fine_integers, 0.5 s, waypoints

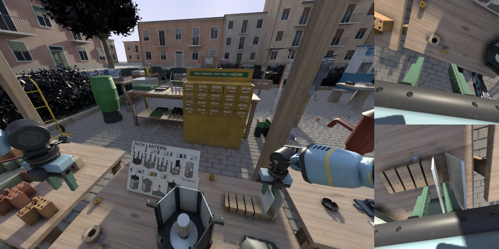R 534 -362 880, -1 -1 -100, -18 -98 1, 26. L 413 428 1050, 1 0 -100, -4 -100 0, 50. Base. Camera 150 4 1433, 88 3 -47, 4 -100 0
53447,-36167,88033,31148,-2785,-92,2621,41312,42829,104993,31385,-611,89,5037,0,0,0

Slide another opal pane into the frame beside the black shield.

53444,-36165,86733,31138,-2804,-48,21,41312,42820,105000,31386,-610,88,5037,8,-4,-1
